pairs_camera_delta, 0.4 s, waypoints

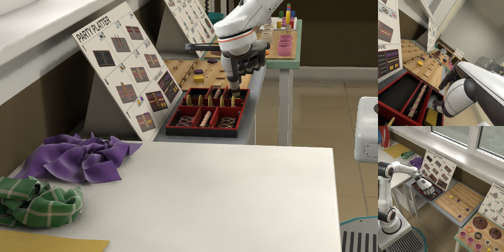R 131 -112 1672, 10 74 66, 15 -67 73, 20, tips 21 38 177, 22 96 178, 9 62 105, -14 57 94, -30 55 84. Base. Camera 1266, -4 -93 -35

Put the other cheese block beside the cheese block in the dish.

position x=-30 y=-48 z=+34 rotation rx=-5.8 ry=-4.2 rz=-1.4 grip=+4 thumb thumb_x=+0 thumb_y=-3 thumb_z=+0 index index_x=+0 index_y=+2 index_z=+0 middle middle_x=+0 middle_y=+0 middle_z=-1 ring ring_x=+0 ring_y=+1 ring_z=-1 little little_x=+0 little_y=+0 little_z=-1
